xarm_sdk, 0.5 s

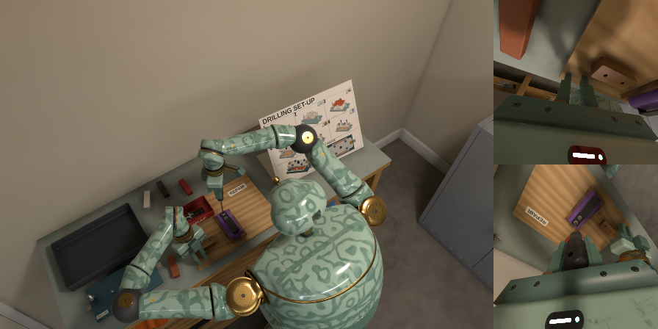R 457 108 197, -1 2 -100, -81 59 2, 33. L 358 267 24, -40 -10 -91, 24 -97 0, 18. Base. Camera -222 366 1269, 53 -29 -79, -55 -83 -6
right.set_servo_cartesian([456.9, 108.1, 197.2, 178.9, 0.7, -126.0])
right.set_gripper_position(255)
left.set_servo_cartesian([358.5, 267.2, 24.0, -179.9, 24.3, 13.9])
left.set_gripper_position(136)
base.move(0.0, 0.0, 0.0)

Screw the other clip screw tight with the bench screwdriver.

right.set_servo_cartesian([456.8, 109.7, 194.6, 178.7, -0.6, -191.8])
right.set_gripper_position(0)
left.set_servo_cartesian([358.8, 267.4, 21.6, -179.9, 24.2, 13.9])
left.set_gripper_position(137)
